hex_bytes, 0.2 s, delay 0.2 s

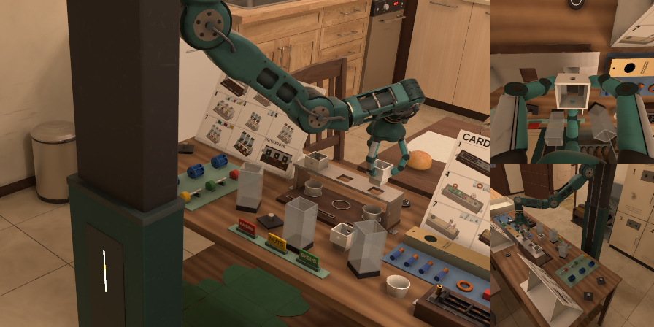R 400 713 1499, 0 100 0, 30 0 -95, 51, tips 0 -35 152, 31 18 151, -26 15 151. Base. Camera 883, 2 43 90, 100 -6 0

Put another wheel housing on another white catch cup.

8047FD80C800800800C1C80080080080080080C80080080D800800800
